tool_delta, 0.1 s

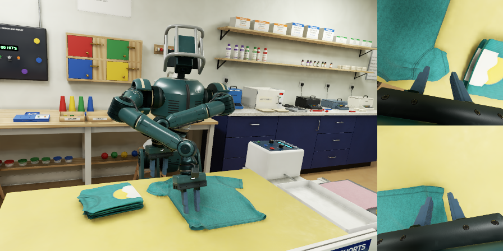R 52 500 849, 15 94 -30, -89 0 -45, 32. L -88 473 1070, 2 100 -4, -85 0 -53, 45. Base. Camera 1368, 2 23 97, 100 -8 0

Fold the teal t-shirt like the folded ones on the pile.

R501500509500500501500 L493511518500495493500 B500500500
